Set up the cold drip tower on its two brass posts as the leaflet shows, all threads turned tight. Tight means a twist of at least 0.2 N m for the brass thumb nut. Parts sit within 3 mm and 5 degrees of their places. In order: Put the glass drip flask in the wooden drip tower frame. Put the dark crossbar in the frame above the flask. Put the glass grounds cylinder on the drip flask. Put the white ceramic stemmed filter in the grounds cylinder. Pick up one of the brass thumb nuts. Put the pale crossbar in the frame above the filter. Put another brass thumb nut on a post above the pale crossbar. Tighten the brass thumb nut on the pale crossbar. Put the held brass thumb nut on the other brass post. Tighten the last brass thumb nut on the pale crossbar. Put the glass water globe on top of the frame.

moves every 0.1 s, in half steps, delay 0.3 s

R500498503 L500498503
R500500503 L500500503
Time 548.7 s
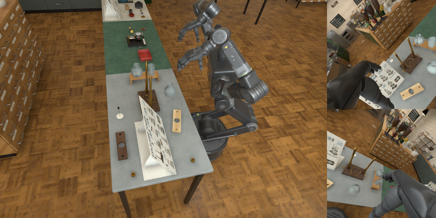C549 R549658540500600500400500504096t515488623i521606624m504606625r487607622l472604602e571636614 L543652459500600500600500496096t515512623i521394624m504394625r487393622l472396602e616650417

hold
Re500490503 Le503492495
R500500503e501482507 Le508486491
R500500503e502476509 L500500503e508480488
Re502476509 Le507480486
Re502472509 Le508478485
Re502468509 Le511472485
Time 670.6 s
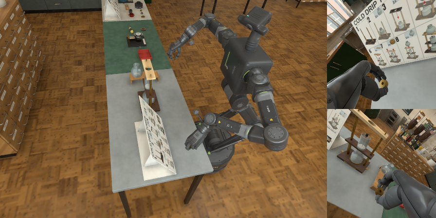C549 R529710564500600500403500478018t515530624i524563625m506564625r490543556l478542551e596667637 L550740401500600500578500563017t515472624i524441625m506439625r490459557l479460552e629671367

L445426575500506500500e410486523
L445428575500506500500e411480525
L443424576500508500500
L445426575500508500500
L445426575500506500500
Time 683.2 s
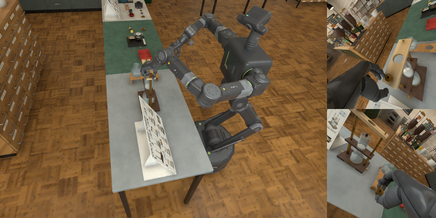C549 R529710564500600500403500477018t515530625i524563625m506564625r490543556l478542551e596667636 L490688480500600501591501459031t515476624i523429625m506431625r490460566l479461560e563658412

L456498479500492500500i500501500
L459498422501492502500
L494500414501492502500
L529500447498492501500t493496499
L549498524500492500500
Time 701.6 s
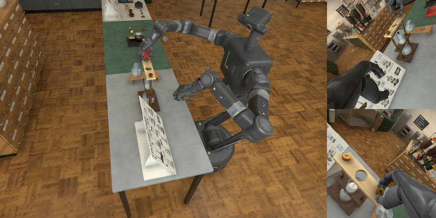C549 R481687524501600500405501470018t515531624i524563624m506564625r490543556l478542551e547662594 L537689435500600500596500471040t515481624i524426626m507426625r490460566l479461560e611662370

R503500503500570500500
R503500503502570499500
R503500503502566499500e486486449
R504500502502544499500
R504500505500520500500
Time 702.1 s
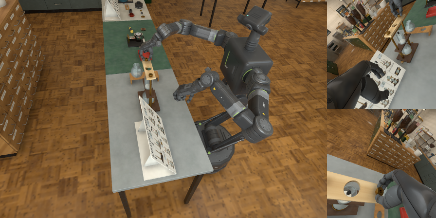C549 R480687524500600499402500522018t516531624i524563624m506564625r490543556l478542551e544659584 L537689435500600500596500471040t515481624i524426626m507426625r490460566l479461560e610662370

R504500505
hold
hold
R503498503500500500500
hold
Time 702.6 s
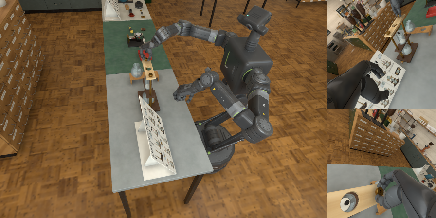C549 R480687524500600500411500546018t516531624i524563624m506564625r490543556l478542551e542658579 L537689435500600500596500471040t515481624i524426626m507426625r490460566l479461560e611662370

Rt500510497m500494498
R503498503
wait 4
Rt500507498i499497499m500495498
Rt500502500i500499500m500499500
Rt500499500i500501500m500501500
Rt500499500i500501500m500501500
Rt500498500i500502500m500502500
Rt500498500i500502500m500502500
Rt500497500i500503500m500503500
Rt500497500r500499502l500499501
Rr500498503l501498503
Ri500501500r500497504l501498505
R502498496t499499500r500499506l500500504
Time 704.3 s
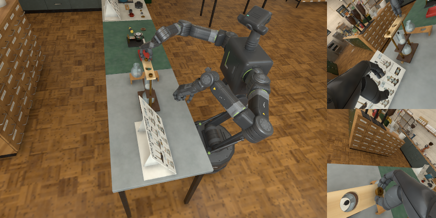C549 R480687524500600500411500546027t516526624i524567625m507568625r490543557l478542551e542658579 L537689435500600500596500471040t515481624i524426626m507426625r490460566l479461560e611662370

R504500473500496500500i499501501l500499503
R509502464500494500500r500500504l500500502
R525502508500492500500l500500502
R534500560500492500500r500500502
R512500576500492500500m499493499
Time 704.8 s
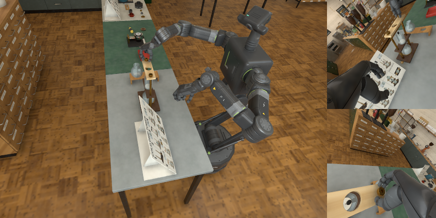C549 R481687521500600500411500545031t515525624i524569626m506573626r490541564l478539557e542658576 L537689435500600500596500471040t515481624i524426626m507426625r490460566l479461560e611662370

R479500546499492498500m499494499l501500501
R455498477499492498500i500497499m500499500
R458500425500492500500m500501500e480486426
R496498420501490502500l500499501e484486440
R532496460501492502500t505505500i500501500
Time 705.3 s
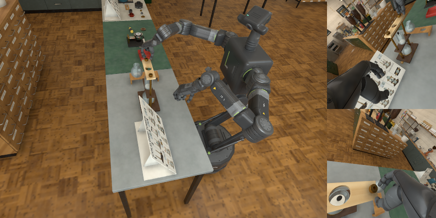C549 R479688529500600499408501539029t515524624i523569626m506568625r490541566l479540559e544659584 L538688436500600500596500471040t515481624i524426626m507426625r490460566l479461560e611662370

R551498533500492500500t502502500
R542498585498494501500
R503500588500494500500
R472498544499492498500m499494499
R457498468499492498500i499497500
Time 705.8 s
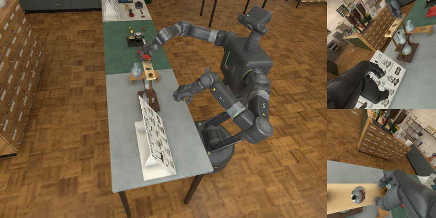C549 R483688527499600500405499531034t515525625i525575626m506572626r490541566l479539560e544659585 L537689434500600500596500471040t515481624i524426626m507426625r490460566l479461560e611662370

R468498418500492500500i500499500
R506498420501492502500
R536496465501492502500m500501500e499492496
R549498540500492500500
R532496588498492501500
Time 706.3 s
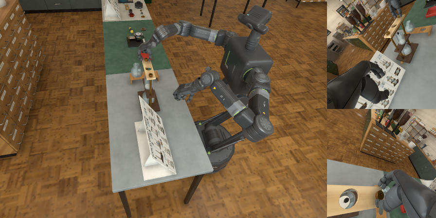C549 R478688519500600500403500525031t514523625i524569625m506569626r490541566l479539560e542659579 L537689435500600500596500471040t515481624i524426626m507426625r490460566l479461560e611662371

R496500586500494500500m500496499
R467500538500494497500m500494498
R461498462499492498500
R475498414500492500500m500499500
R513498422501492502500m500501500
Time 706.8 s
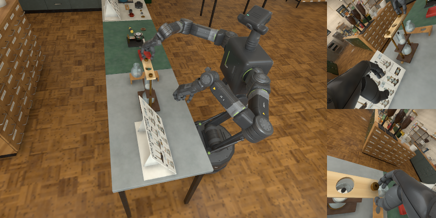C549 R480688530501600500402501518030t515525625i524570625m506569625r490541566l479539560e546660591 L538688436500600500596500471040t515481624i524426626m507426625r490460566l479461560e611662370

R540498470501492502500e501498504
R544498544500492500500e521504563
R524498592498492501500e531506584
R487496584500494500500m499496500
R464500535499494498500m499493499
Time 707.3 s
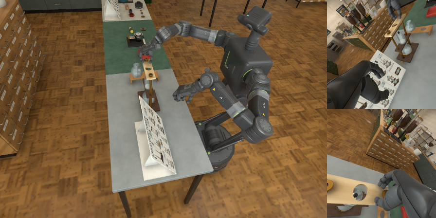C549 R483688522500600500401500511034t515524625i524570625m508577626r490541566l479539560e544660586 L537689434500600500596500471040t515481624i524426626m507426625r490460566l479461560e610663370

R464496457500492500500m500498500
R485498413500492500500
R521498422501492502500m500501500
R543498464501494502500
R538498499500496500500
